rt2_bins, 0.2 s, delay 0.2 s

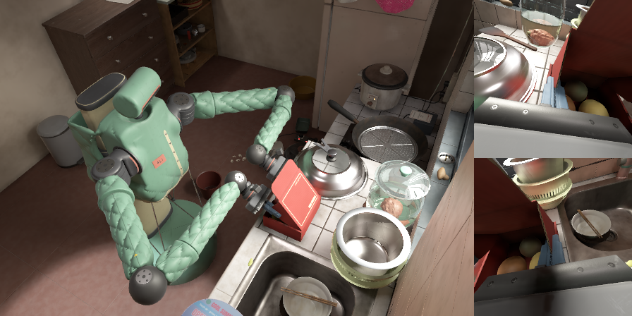R 740 -33 340, 89 1 -46, 1 -100 0, 1. L 737 153 333, 93 0 -37, 0 -100 0, 1. Base. Camera 1101 -789 1537, -40 57 -72, 86 51 -7

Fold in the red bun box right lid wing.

0 128 128 128 128 128 128 212 128 128 128 128 128 128 248 128 128 128
